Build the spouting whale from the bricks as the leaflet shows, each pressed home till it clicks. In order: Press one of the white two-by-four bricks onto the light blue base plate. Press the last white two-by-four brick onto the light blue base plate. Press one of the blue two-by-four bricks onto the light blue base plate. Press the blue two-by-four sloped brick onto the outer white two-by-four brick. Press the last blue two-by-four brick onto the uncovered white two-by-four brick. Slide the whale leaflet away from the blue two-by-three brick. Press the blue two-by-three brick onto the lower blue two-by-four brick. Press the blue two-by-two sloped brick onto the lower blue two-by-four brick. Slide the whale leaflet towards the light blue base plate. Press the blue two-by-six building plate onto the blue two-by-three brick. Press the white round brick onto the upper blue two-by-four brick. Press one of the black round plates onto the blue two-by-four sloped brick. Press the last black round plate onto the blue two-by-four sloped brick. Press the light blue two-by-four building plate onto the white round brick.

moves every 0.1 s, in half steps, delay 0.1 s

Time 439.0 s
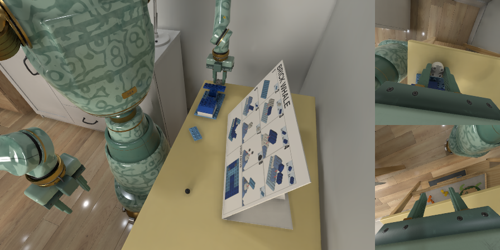C547 R419630310500600500544500590054e348562304 L526651452500600500593500462030e529550507

L473440434
L463464416500498502500
L458486408500496502500
L458498408
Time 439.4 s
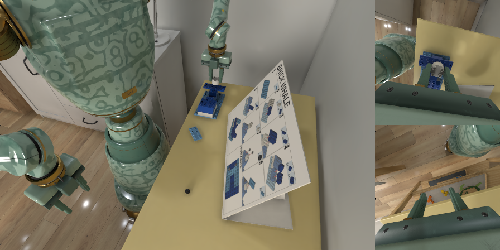C547 R419630310500600500544500590054e348562304 L520640437499600500593501463030e530556505

L463506414502498500500
L469510427
L479514449
L486518470
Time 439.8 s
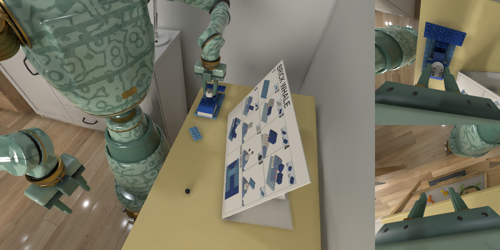C547 R419630310500600500544500590054e348562304 L513641420499600501593501464030e528583492

L493512489
L498504498
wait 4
L502500502
hold
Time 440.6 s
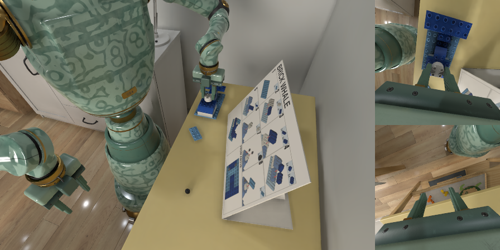C547 R419630310500600500544500590054e348562304 L512643417500600501593501464030e527588488

hold
hold
L498508500
L498514500498500500500
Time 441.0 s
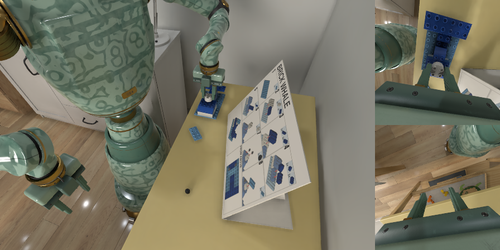C547 R419630310500600500544500590054e348562304 L512644417499600501593501464030e527588488

L498512500
L500510500
L500512500
L500518500
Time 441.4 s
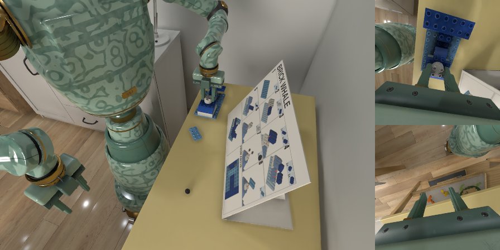C547 R418630310500600500544500590054e348562304 L512646417500600500593500464030e526589488

L500518500
hold
hold
L500506500
L500502502
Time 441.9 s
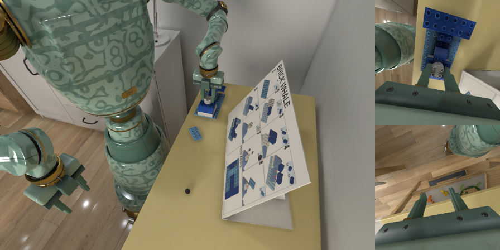C547 R418630310500600500544500590054e348562304 L512647417500600500593500463030e526589489

L500500502
L500500502500500500516
hold
hold
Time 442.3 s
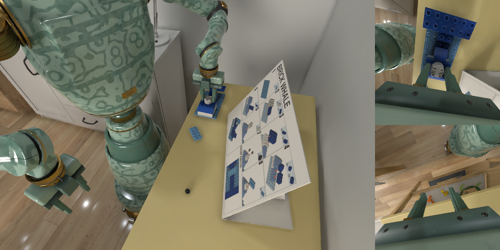C547 R419630310500600500544500590054e348562304 L512647417500600500593500463046e526589489

hold
L500494500
L502474500
L514456502498502500497
L555460511498508502500
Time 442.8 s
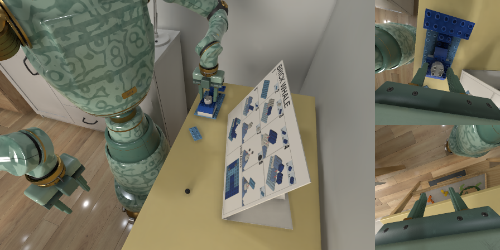C547 R419630310500600500544500590054e348562304 L512644417500600500593500464046e527588489

L594472519496514503500
L613486517494516503500e508452531
L619494512496516501500e504472517
L618498506496514501500e506490497
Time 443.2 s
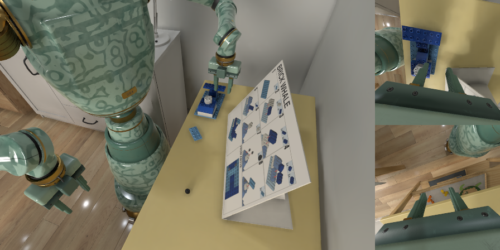C547 R419630310500600500544500590054e347562304 L532638421497600497589501454043e531576495

L613498497496512499500e508506483
L592500492496510499500
L570500489498506500500
L558500488498504500500
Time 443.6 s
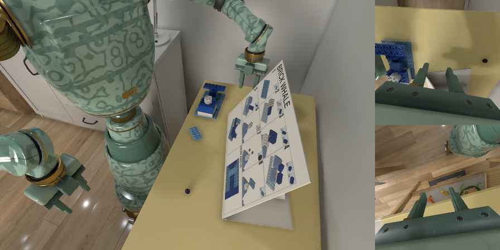C547 R419630310500600500544500590054e348562304 L555638420495600494585501447043e532578490

L556500487498504500500
L555500483500504498500
L553502481500504498500
L553502479
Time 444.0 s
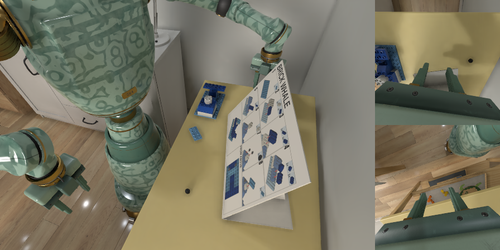C547 R419630310500600500544500590054e348562304 L567638416495600494583501444043e535581482

L558502477498502500500
L575510466
L589522453500502498500
L573540455500502498500
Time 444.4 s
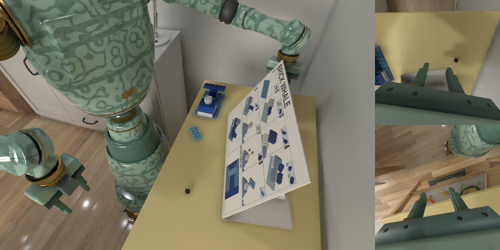C547 R419630310500600500544500590054e348562304 L580639411494600492582501443043e537584471

L551552465
L527552481
L511542493
L502524498
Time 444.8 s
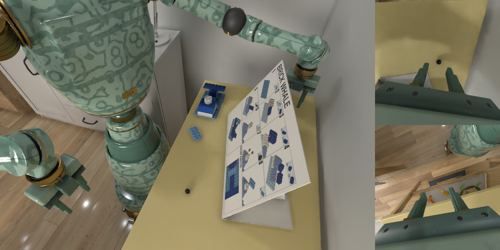C547 R419630310500600500544500590054e348562304 L592649403494600492582501442043e537585450

hold
hold
L500500500
hold
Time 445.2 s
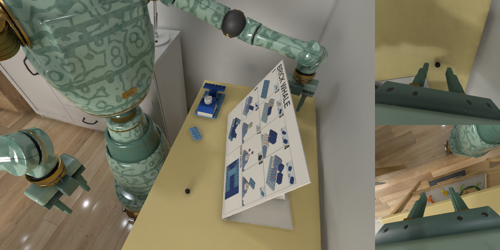C547 R419630310500600500544500590054e348562304 L592651403495600492582500442043e537585450

hold
hold
hold
L500514498
L498528498502502500500
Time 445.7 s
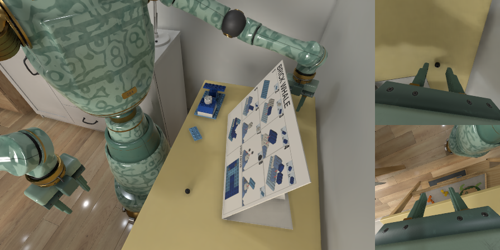C547 R419630310500600500544500590054e348562304 L592652403495600492582500442043e537585450

L498532498
L500530500
L500522500
L500512500
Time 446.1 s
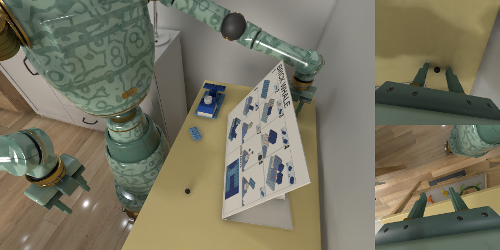C547 R419630310500600500544500590054e348562304 L592659403494600493581501442043e536586445

L500506500
L500508502
hold
L500508502500500500460
L500508502500500500460
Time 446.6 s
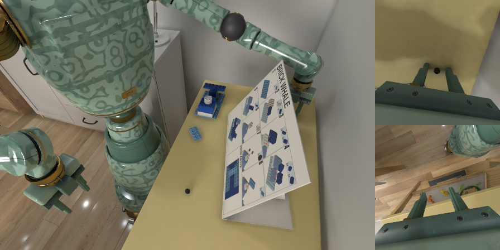C547 R418630310500600500544500590054e348562304 L592659403495600493581500442043e536586444

L500508500500500500470
hold
hold
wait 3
L498482502
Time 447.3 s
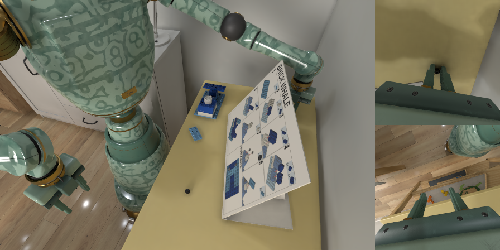C547 R418630310500600500544500590054e348562304 L592659403495600493581500441015e536586444

L495454505
L483422518
L465406536498502502500
L444420555498508502500
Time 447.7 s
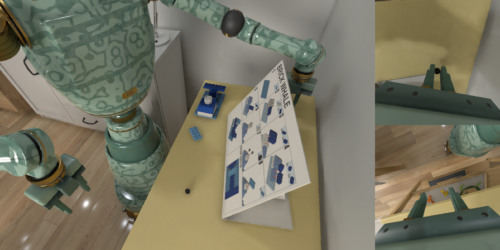C547 R419630309500600500544500590054e348562304 L590647405496600493581499441015e537586454

L424446567500516502500
L406472568502528500500
L397488561502542500500
L391496546502556500500
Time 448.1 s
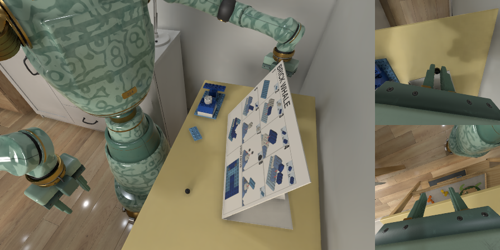C547 R419630310500600500544500590054e348562304 L570638421496600494567498426015e533581485

L397498531502564498500
L421500516502556498500
L445500505502542500500
L456500500502536502500
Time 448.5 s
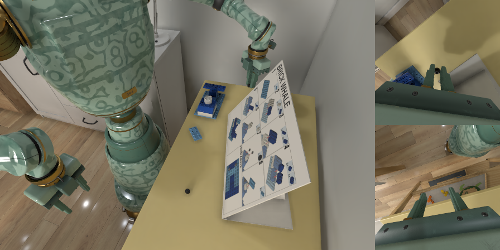C547 R418630310500600500544500590054e347562304 L552638425496600497533499406015e531577495

L458500498502536500500
L460500497500536500500
L465500493500536500500
L467498491500534500500
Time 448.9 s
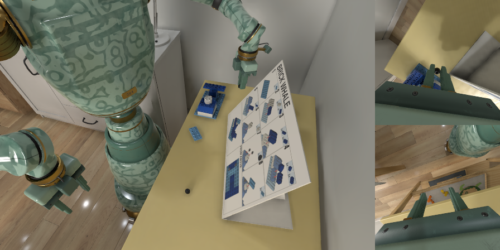C547 R419630310500600500544500590054e348562304 L544638424496600499506499400015e530577495

L463498489502536500500
L452500483502550500500
L442500478502564500500
L441500472502568500500
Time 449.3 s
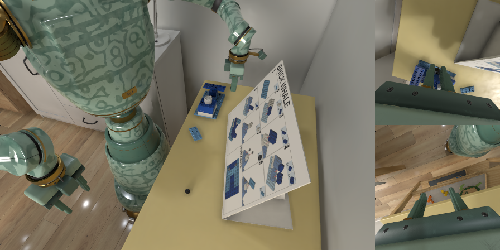C547 R419630310500600500544500590054e348562304 L535638421496600502476501403015e530579493

L442502468502570502500e495542461
L444504466503570504500e494544455
L448506467503568504500
L454506468502560502500
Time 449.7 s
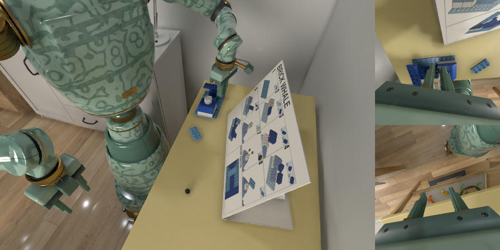C547 R419630310500600500544500590054e348562304 L523638414496600506430501429015e529587485

L462508471502552502500
L475512478502538502500
L484516486500524502500
L491510493500512502500
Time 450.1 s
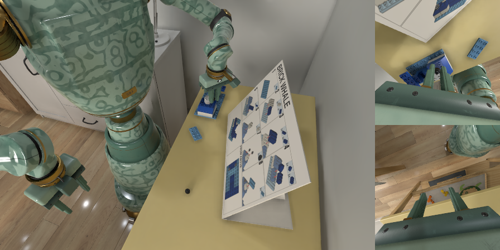C547 R419630310500600500544500590054e348562304 L516641408497600508409501458015e529593476

hold
hold
hold
L500514502
L502526502498500500500
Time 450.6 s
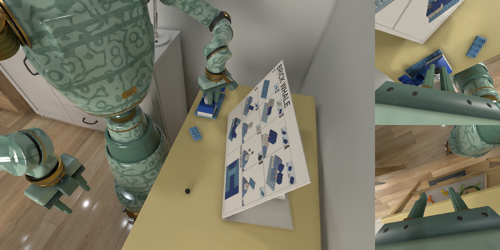C547 R419630310500600500544500590054e348562304 L516642408497600508408501461015e527595475

L502524500e481520506
L502518500
L500512502
hold
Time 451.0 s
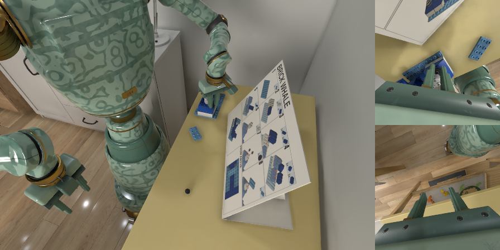C547 R419630310500600500544500590054e348562304 L516647408497600507408500461015e524598476

L498502500
L500504500
L500508500
L500512500
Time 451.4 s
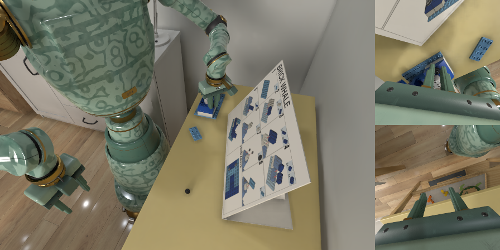C547 R418630310500600500544500590054e348562304 L516647408497600507408500461015e524598476

hold
hold
L500506502
L500502500
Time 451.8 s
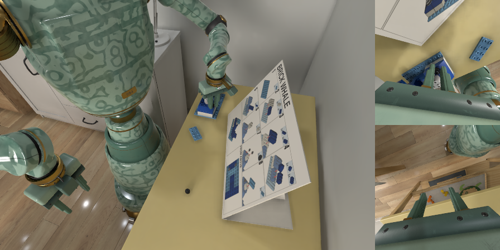C547 R418630310500600500544500590054e348562304 L516647408497600507408500461015e524598476

hold
L498500500
L498502498
hold
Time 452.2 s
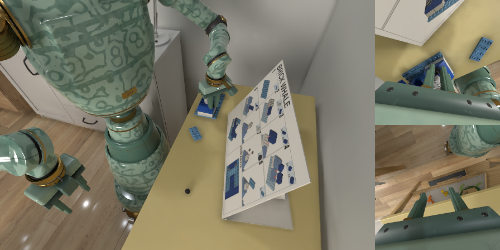C547 R419630310500600500544500590054e348562304 L516648408497600507408500461015e524599476

hold
L500502502
L500506502
L500508502
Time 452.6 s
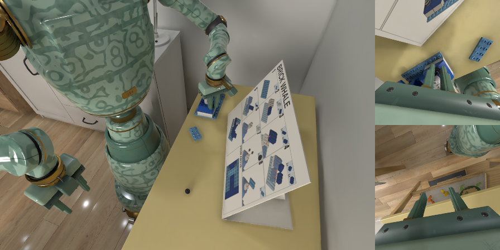C547 R419630310500600500544500590054e348562304 L516648408497600507408500461015e524599476

L500508502
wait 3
L500506502
L500508502
hold
hold
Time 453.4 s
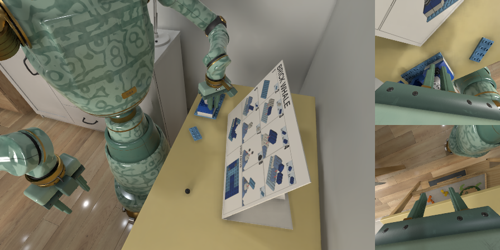C547 R418630310500600500544500590054e348562304 L516648408497600507408500461015e524599476

L500510502
hold
L500512502
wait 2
L500506502
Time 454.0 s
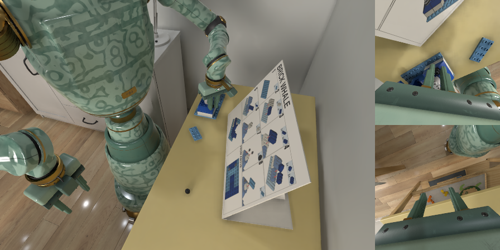C547 R418630310500600500544500590054e348562304 L516649407497600507408500461015e524599476

L500500502
hold
L500498500500500500511
hold
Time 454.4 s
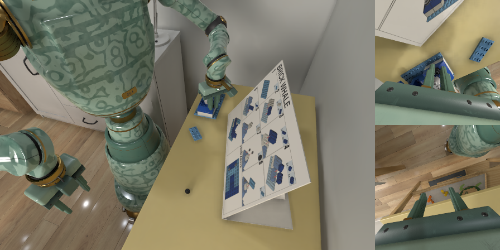C547 R419630310500600500544500590054e348562304 L516649408497600507408500461015e524599476

hold
hold
L500496502
L500474500
L497454492500500500518
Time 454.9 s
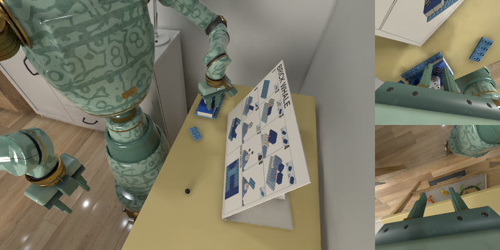C547 R419630310500600500544500590054e348562304 L516646408497600507408500461026e525598476

L482452457498500500500
L469460419496498497500
L460476394494498497500e499518391
L458492389494500499500e481524388
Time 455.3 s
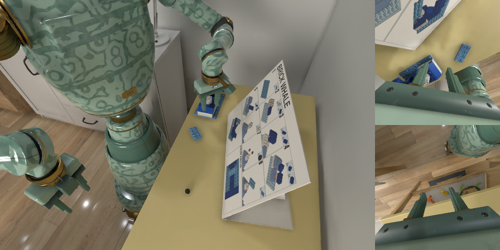C547 R419630310500600500544500590054e348562304 L510638392499600505408501460044e528598459

L456500389494500499500e472522391
L458500389492498497500e466518394
L459500385492498497500e457514397
L457500385492498497500e449510400
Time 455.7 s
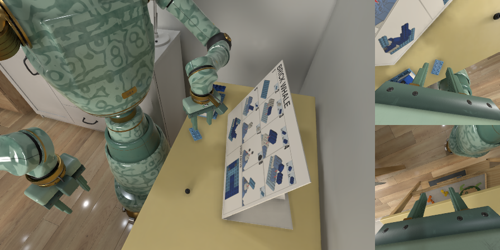C547 R419630310500600500544500590054e348562304 L501638368501600501409501460044e521601435

L455500385492500497500e440504403
L456502389492500499500
L458508389490498499500
L460518392490498497500
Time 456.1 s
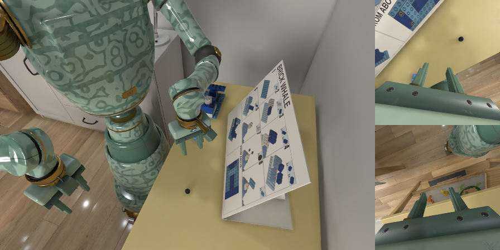C547 R419630310500600500544500590054e348562304 L493638346502600497409500459044e512601419

L466534411492500497500
L476548438
L488550466494500499500
L496544487
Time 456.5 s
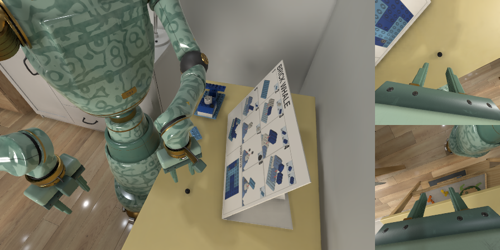C547 R419630309500600500544500590054e348562304 L486647329504600493409500458044e498597404

L498528498
hold
hold
hold
L507518493
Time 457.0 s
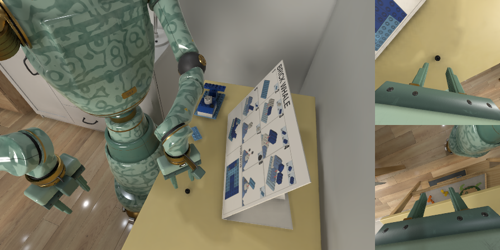C547 R419630310500600500544500590054e348562304 L486650328504600492409500458044e498598404

L512536483
L510534487
L504524497
L500516502
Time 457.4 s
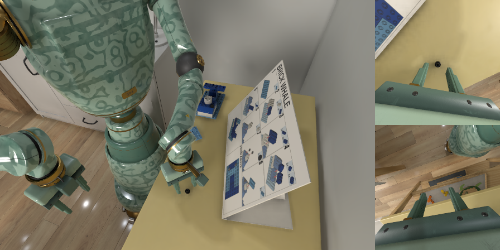C547 R419630309500600500544500590054e348562304 L488656325503600492409500458044e496596402

L498510502
L500508500
L500506500
hold
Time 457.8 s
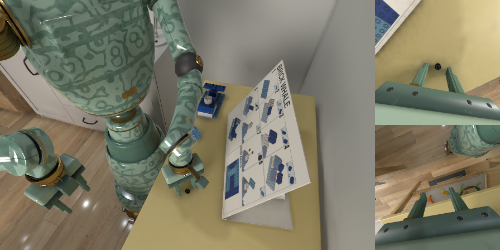C547 R419630310500600500544500590054e348562304 L488659326503600492409500458044e495597402

L500502502500500500460
L500502502500500500460
L500500502500500500460
L496500497500500500485
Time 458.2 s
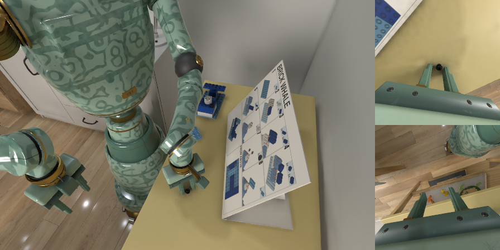C547 R419630310500600500544500590054e348562304 L488659326504600492409500458015e495597402

hold
hold
L500500502
hold
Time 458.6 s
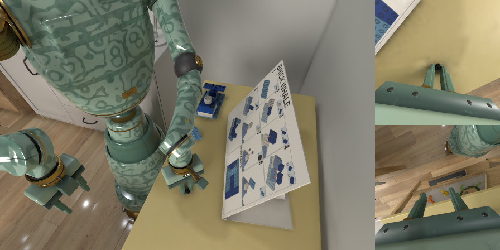C547 R418630310500600500544500590054e348562304 L488659326504600492409501459015e495596402

hold
L500474502
L501444506500496500500
L505418525500486502500
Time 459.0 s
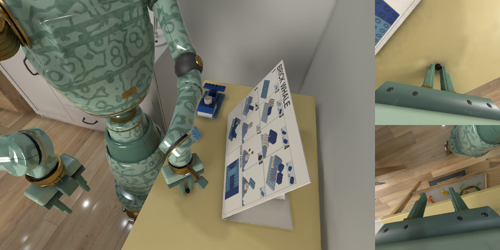C547 R419630310500600500544500590054e348562304 L488657326504600492409500458015e495597402

L507406551502474502500
L513426584504458503500
L520458608506446503500
L522482620506438501500e555524584
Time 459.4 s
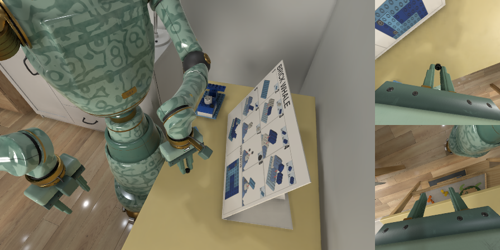C547 R419630310500600500544500590054e347562304 L490639339504600492422499438015e505603415

L521494626506436501500e577502589
L519500628506436501500
L521500628506434501500
L521500628504434501500
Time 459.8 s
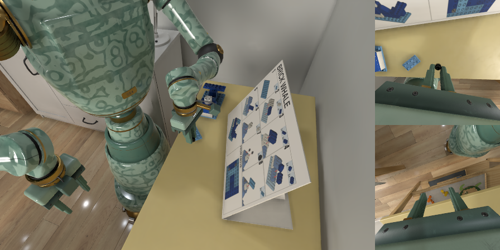C547 R419630310500600500544500590054e347562304 L494637363507600496453499411015e517603430

L519500628504436501500
L519500628504436501500e540476610
L520502624504436499500e527474613
L517504611502444498500e516472605
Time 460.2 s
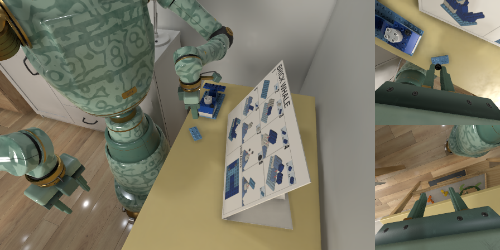C547 R419630310500600500544500590054e347562304 L499638394507600500506500400015e529597460

L516508593502454498500e506476592
L511516566502466498500
L507520541502478498500
L503514521
